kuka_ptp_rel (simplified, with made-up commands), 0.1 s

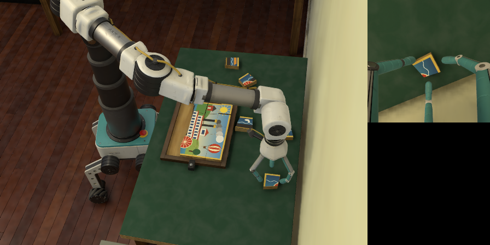R joints 72 49 -88 48 89 -73 -23, 625 -587 44, 1 0 -100, 93 36 1, 63, tips 0 -38 200, 33 19 200, -33 19 200. Torso joints 438. Base. Camera 470 -1375 1354, -8 62 -78, 99 0 -10

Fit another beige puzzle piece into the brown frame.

PTP_REL {A1 -0.36, A2 -0.27, A3 0.12, A4 -0.30, A5 -0.06, A6 0.29, A7 -0.04}
GRIP(62.4)
